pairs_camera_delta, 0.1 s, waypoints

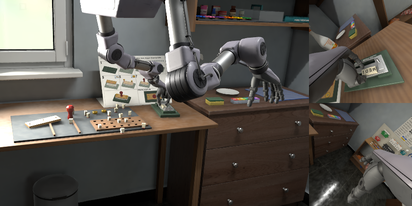R 380 -6 1272, -6 96 29, 78 -14 61, 96, tips 15 -12 123, 26 105 124, 5 106 125, -16 106 122, -40 102 103. L 46 0 1938, -6 95 29, -85 10 -51, 10, tips 15 -29 124, 22 -64 125, 5 -44 68, -12 -42 60, -27 -39 55. Base. Camera 1413, 6 -96 -29

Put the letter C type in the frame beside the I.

R: position x=+0 y=+0 z=+0 | L: position x=-107 y=-19 z=-37 rotation rx=-1.7 ry=+29.1 rz=+8.8 grip=+1 thumb thumb_x=+0 thumb_y=+0 thumb_z=+0 index index_x=+0 index_y=+1 index_z=+0 middle middle_x=+0 middle_y=+0 middle_z=+6 ring ring_x=+0 ring_y=+2 ring_z=+6 little little_x=+0 little_y=+1 little_z=+5 | base forward=+0 left=+0 turn_left=+0.0
